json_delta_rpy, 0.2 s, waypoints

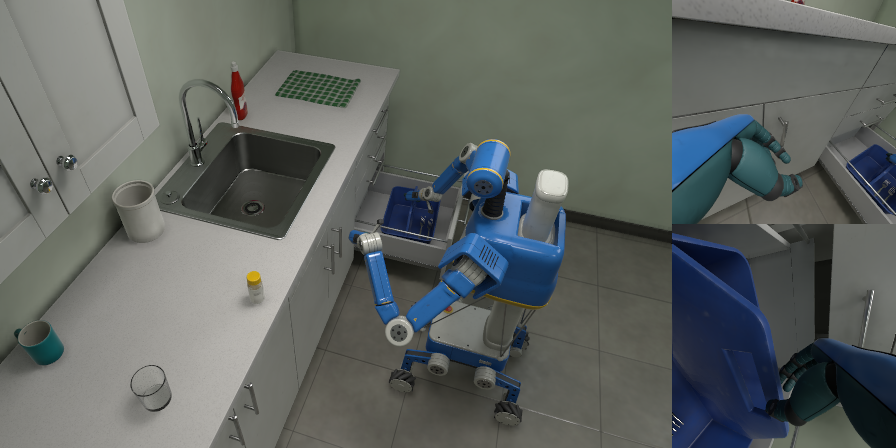R 428 -648 433, 3 -67 -74, 100 8 -3, 23, tips 15 28 124, 22 65 125, 4 66 125. L 492 71 825, -24 -68 -70, -97 13 20, 11, tips 15 -28 125, 15 -65 126, 6 -43 74. Base. Camera 131 1456 2330, 24 -67 -71, -94 -33 -1

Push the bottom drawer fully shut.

{"right": {"position": {"x": -11.8, "y": -0.2, "z": 59.2}, "rotation": {"roll": -0.9, "pitch": 0.0, "yaw": 4.0}, "thumb": {"thumb_x": 0.2, "thumb_y": 0.1, "thumb_z": 0.0}, "index": {"index_x": 0.0, "index_y": 0.1, "index_z": 0.0}, "middle": {"middle_x": 0.0, "middle_y": -0.1, "middle_z": 0.0}}, "left": {"position": {"x": -0.5, "y": 0.3, "z": 0.3}, "rotation": {"roll": -0.2, "pitch": 0.0, "yaw": 0.0}, "thumb": {"thumb_x": 0.2, "thumb_y": -0.1, "thumb_z": 0.0}, "index": {"index_x": -0.1, "index_y": 0.3, "index_z": -0.1}, "middle": {"middle_x": 0.0, "middle_y": -0.1, "middle_z": 0.2}}, "base": {"forward": 0.1, "left": 0.1, "turn_left": 0.0}}
